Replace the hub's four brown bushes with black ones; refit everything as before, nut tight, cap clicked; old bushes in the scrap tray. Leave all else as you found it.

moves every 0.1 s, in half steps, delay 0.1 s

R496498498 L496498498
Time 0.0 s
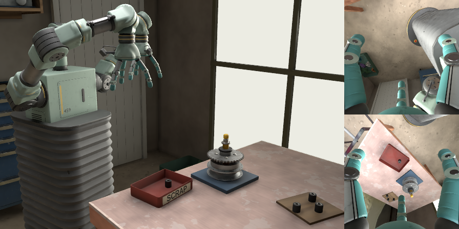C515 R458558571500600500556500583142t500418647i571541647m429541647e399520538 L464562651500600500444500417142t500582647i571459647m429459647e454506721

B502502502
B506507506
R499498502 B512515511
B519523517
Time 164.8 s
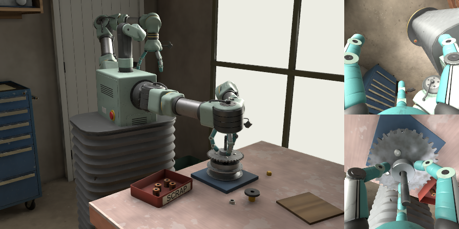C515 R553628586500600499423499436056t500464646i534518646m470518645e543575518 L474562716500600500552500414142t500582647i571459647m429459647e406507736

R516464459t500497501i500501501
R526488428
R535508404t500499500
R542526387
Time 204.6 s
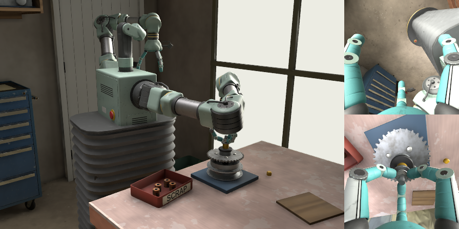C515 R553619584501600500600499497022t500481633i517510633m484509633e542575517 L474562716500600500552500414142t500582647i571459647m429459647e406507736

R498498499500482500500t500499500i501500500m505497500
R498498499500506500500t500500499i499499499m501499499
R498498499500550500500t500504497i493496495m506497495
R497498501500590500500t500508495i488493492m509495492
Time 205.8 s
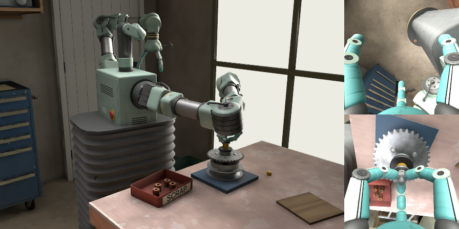C515 R553620584499600500532500405014t500485632i513508632m487506632e542577517 L474562716500600500552500414142t500582647i571459647m429459647e406507736

R500496500498630499500
R500496500501630498500
R501496498501630498500
R499496497501630498500
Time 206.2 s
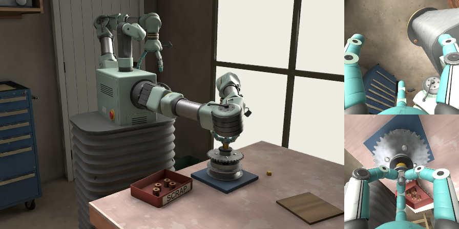C515 R553620585499600500454499411014t500485632i513508632m487506632e543578518 L474562716500600500552500414142t500582647i571459647m429459647e406507736

R499496497500630500500
R499496497500630500500
R499498497500630500500
R499498497500630500500
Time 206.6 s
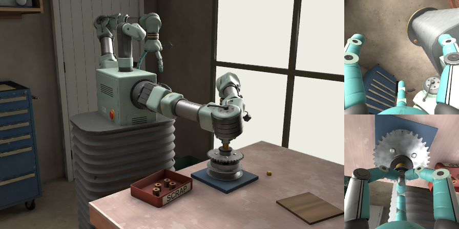C515 R553620585500600500404500471014t500485632i512508632m487506632e543579518 L474562716500600500552500414142t500582647i571459647m429459647e406507736

R499496497500630500500i489491491m514494490
R499496497500630500500e503504503
R499496497500630500500
R499498497500630500500
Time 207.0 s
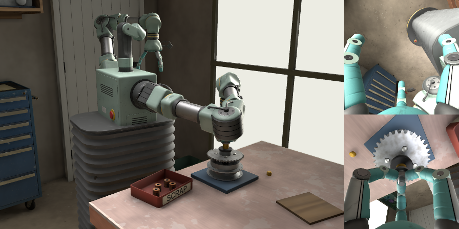C515 R553620585500600501413500548014t500485632i513508632m487507632e543581518 L474562716500600500552500414142t500582647i571459647m429459647e406507736

R497498497500630500500
R497498497500630500500
R497498497499630502500
R497496497499624502500
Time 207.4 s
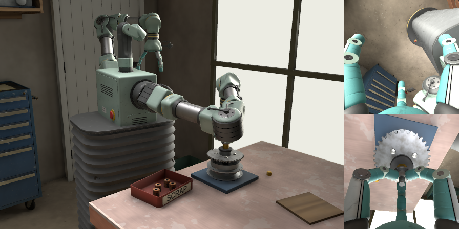C515 R553620585501600500474500597014t500485632i513508632m487507632e543582518 L474562716500600500552500414142t500582647i571459647m429459647e406507736

R497496497500586500500
R496496498500544500500
hold
hold
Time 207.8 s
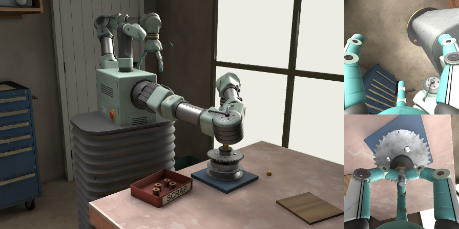C515 R553620585500600500531500595014t500485632i513508632m488507632e544584519 L474562716500600500552500414142t500582647i571459647m429459647e406507736

Ri488490490m514493489
Rt500507495i491492493m511495492
R496496498500504500500t500502499i497497498m504498498
R496496498500500500500t500499500i501500500m499500500
R496498498500462500500t500498500i502501500m498501500
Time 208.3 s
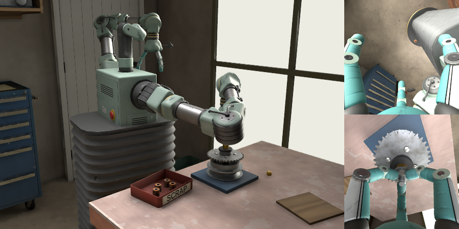C515 R553620585500600500533500595015t500485632i514509633m487507633e544584519 L474562716500600500552500414142t500582647i571459647m429459647e406507736

R496498498500416500500t500497500i503501500m497502500
R496498498501382498500t500497500i503502500
R496498498501372498500
R497498501501370498500
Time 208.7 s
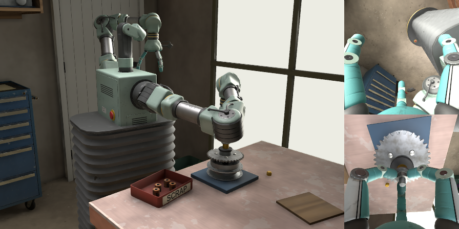C515 R553620584500600500483500599022t500482632i517510633m484509633e543582518 L474562716500600500551500414142t500582647i571459647m429459647e406507736

R497498501500370500500i500500499m500501499
R497496501500370500500m500500499
R498496499500370500500
R498498499501370498500t500499500m499500500
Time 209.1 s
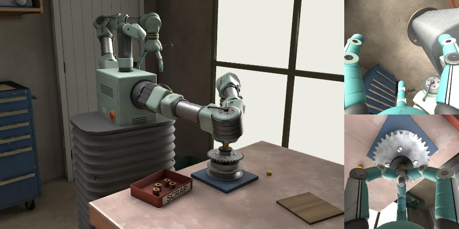C515 R553620584500600501417499556023t500481632i517511632m483510632e543580518 L474562716500600500552500414142t500582647i571459647m429459647e406507736

R498498499501370498500
R497498501501370498500
R497496501500370500500
R498498499500370500500
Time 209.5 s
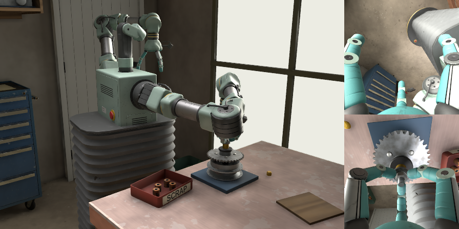C515 R553620584500600501402500480024t500480633i517511632m483510632e542578517 L474562716500600500552500414142t500582647i571459647m429459647e406507736

R498498499501370498500
R498498499501370498500
R496496498501370498500
R497496501500370500500
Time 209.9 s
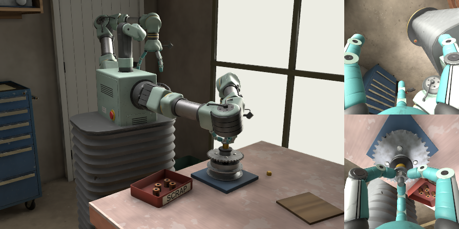C515 R553620584500600501446500416024t500480633i517511632m483510632e542577517 L474562716500600500552500414142t500582647i571459647m429459647e406507736

R497498501500370500500
R497498501500370500500
R498498499501370498500
R498496499501370498500
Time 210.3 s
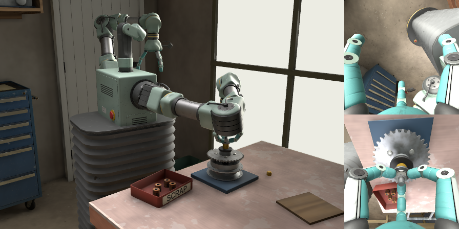C515 R553620584499600500523500403024t500480633i517511632m483510632e542577517 L474562716500600500552500414142t500582647i571459647m429459647e406507736

R498498499501370498500
R498498499500370500500
R497498501500368500500
R497496501500368500500
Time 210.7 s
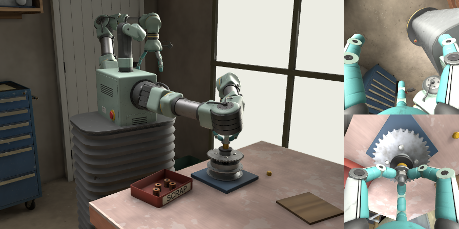C515 R553620584500600500586500449024t500480633i517511632m483510632e542576517 L474562716500600500552500414142t500582647i571459647m429459647e406507736

R497496501501376498500t500504500i497498500m503498500
R498498499500408500500t500505500i492495500m504498500
R498498499498448499500t500505500i497497500m504498500
R498498499498482499500t500504500i501500500m504498500
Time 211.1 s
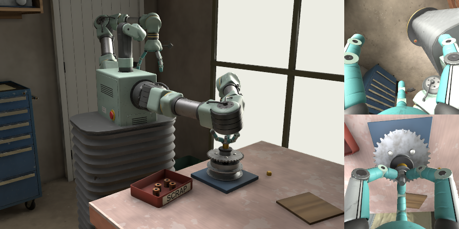C515 R553620584500600500599500515017t500483633i514509633m485508632e542575517 L474562716500600500552500414142t500582647i571459647m429459647e406507736

R496498498500500500500t500499500m504498500
Rt500504497i492495495m506497496
R498498499500504500500t500512491i481489486m516491487
R497498501t500518486i474485477m522487478
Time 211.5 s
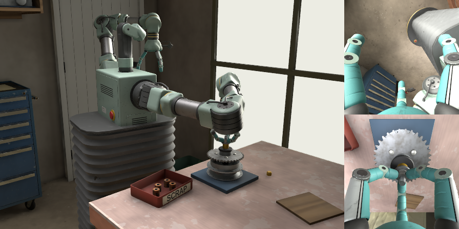C515 R553620584500600500598500518015t500485632i515508632m488507632e542575517 L474562716500600500552500414142t500582647i571459647m429459647e406507736

Rt500519484i473485474m524486475
Rt500520484i473484473m525486474
hold
hold
R498496499500544500500
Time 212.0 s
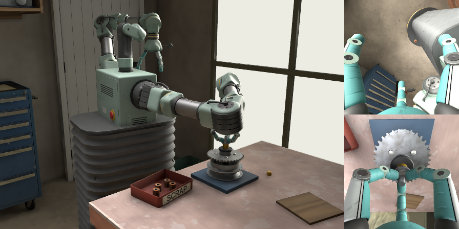C515 R553620584500600500598500517013t500486632i513509632m488507632e542575517 L474562716500600500552500414142t500582647i571459647m429459647e406507736

R498496499500588500500
R498496499500620500500
R498496499498626499500t500522481i471482468m527485469
R498496499498628499500t500523480i470482466m528484467
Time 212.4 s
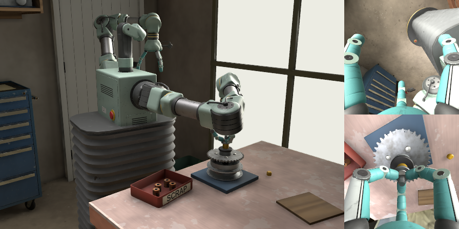C515 R553620584500600500594500467013t500485632i513508632m488507632e542576517 L474562716500600500552500414142t500582647i571459647m429459647e406507736

R498496499498628499500
R498496499501628498500
R498496499501628498500
R499496497500628500500
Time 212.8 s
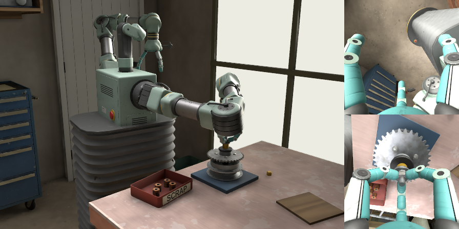C515 R553620585500600500543500410013t500485632i513508632m488507632e543577517 L474562716500600500552500414142t500582647i571459647m429459647e406507736

R499496497500630500500
R499496497498630499500
R499496497498630499500
R499496497500628500500
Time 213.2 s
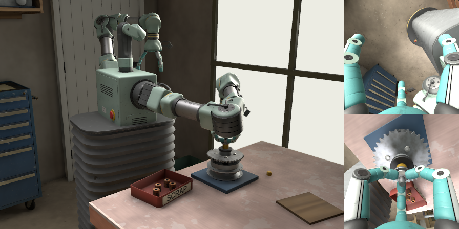C515 R553620585500600500466500406013t500485632i513508632m488507632e543578517 L474562716500600500552500414142t500582647i571459647m429459647e406507736

R499496497500626500500
R500496496500608500500e501500503
R500496496500588500500
R500496496500574500500
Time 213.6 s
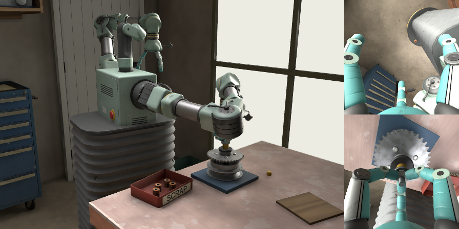C515 R553620585500600500413500451013t500485632i513508632m488507632e543579518 L474562716500600500552500414142t500582647i571459647m429459647e406507736

R498496495500568500500
R498496495500568500500
R498496495500566500500
R498496495500552500500
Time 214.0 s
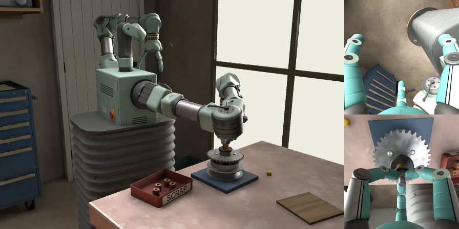C515 R553620585500600500400500491014t500485632i514508632m488507632e543579518 L474562716500600500552500414142t500582647i571459647m429459647e406507736

R497498497500496500500
Rt500524478m528482465
hold
hold
